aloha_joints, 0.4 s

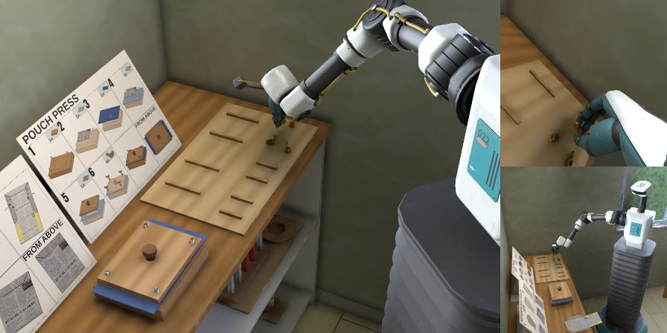R joints -48 76 77 42 -59 133, 126 -764 868, 0 -6 -100, -49 -87 6, 7, tips 15 35 125, 23 57 125, 6 58 125, -10 43 56, -22 42 51. Torso joints 442. Base. Camera 688 710 2001, -24 -73 -63, -95 32 -1
[-0.830, 1.324, 1.336, 0.733, -1.022, 2.326, 0.08, 0.015, 0.035, 0.125, 0.023, 0.057, 0.125, 0.006, 0.058, 0.125, -0.010, 0.043, 0.056, -0.022, 0.042, 0.051, 0.442, 0.000, 0.000, 0.000]

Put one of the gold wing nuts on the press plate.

[-0.455, 1.168, 1.432, 0.509, -1.333, 2.116, 0.00, 0.015, 0.044, 0.121, 0.023, 0.054, 0.123, 0.005, 0.052, 0.123, -0.011, 0.043, 0.055, -0.022, 0.042, 0.051, 0.442, 0.000, 0.000, 0.000]
